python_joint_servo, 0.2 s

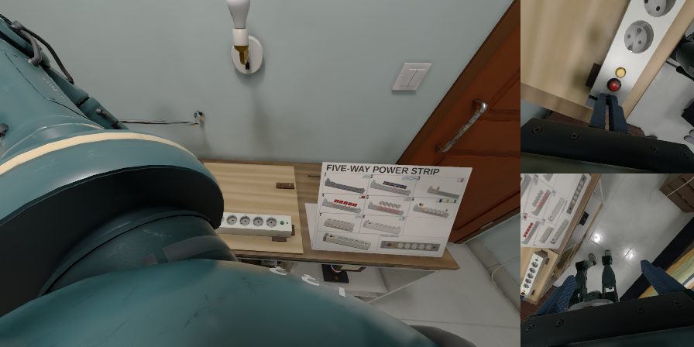R joints 134 48 -104 111 -57 98 -118, 367 -196 437, 0 0 -100, 0 -100 0, 110. L joints 20 116 -87 129 63 -27 -3, 126 465 75, 0 0 -100, -57 -82 0, 7. Torso joints 450. Base. Head 47 45. Camera 85 59 601, 48 52 -70, 73 -68 0
right.servo_j([2.334, 0.846, -1.818, 1.945, -0.987, 1.707, -2.065])
right.gripper.move(0.110)
left.servo_j([0.357, 2.023, -1.515, 2.259, 1.100, -0.463, -0.057])
left.gripper.move(0.007)
torso.move(0.450)
base.move(0.000, 0.000, 0.000)
head.move(0.824, 0.778)

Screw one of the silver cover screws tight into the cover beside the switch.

right.servo_j([2.333, 0.846, -1.818, 1.947, -0.988, 1.705, -2.064])
left.servo_j([0.329, 2.016, -1.493, 2.250, 1.100, -0.454, -0.281])
left.gripper.move(0.000)
torso.move(0.451)
